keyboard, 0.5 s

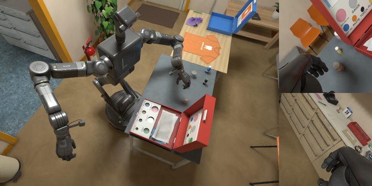R -329 887 167, 1 100 0, 12 0 -99, 24, tips 15 27 124, 21 67 125, 4 66 125, -12 67 122, -28 69 109. L 374 1021 705, 1 100 0, -78 0 62, 48, tips 15 -15 124, 21 -78 125, 4 -78 125, -13 -79 122, -28 -81 109. Base. Camera 1949, 3 85 52, 100 -3 0

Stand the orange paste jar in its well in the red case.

R> a1 L> z20 thumb 0 13 1 index 1 -15 1 middle 1 -11 1 ring 1 18 -8 little 2 10 -1
